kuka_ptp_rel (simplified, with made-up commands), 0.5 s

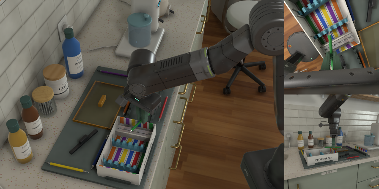R joints 18 33 83 0 65 -58, 507 -217 107, -1 0 -100, 65 -76 0, 7. Torso joints 441. Base. Camera 664 570 1007, -14 -70 -70, -98 19 0

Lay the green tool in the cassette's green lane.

PTP_REL {A1 -11.09, A2 0.40, A3 2.63, A4 -0.05, A5 -3.00, A6 -9.82}
GRIP(0.3)
